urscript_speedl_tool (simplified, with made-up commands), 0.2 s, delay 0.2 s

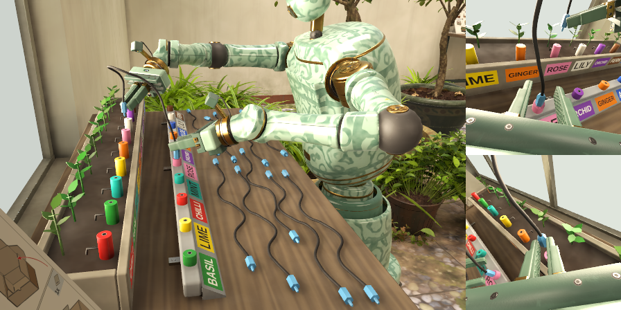R -268 273 1023, -42 51 -75, -87 1 49, 12. L -130 344 931, -89 34 31, 34 1 94, 36. Base. Camera 437, 0 37 93, 100 -1 0

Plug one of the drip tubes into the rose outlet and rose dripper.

right: speedl(in_tool([-0.021, 0.003, 0.013, 0.00, 0.00, 0.00]), a=5)
right: rq_move(255)
left: speedl(in_tool([0.000, 0.000, 0.000, 0.00, 0.00, 0.00]), a=5)
left: rq_move(171)
set_base([0.000, 0.000, 0.00])
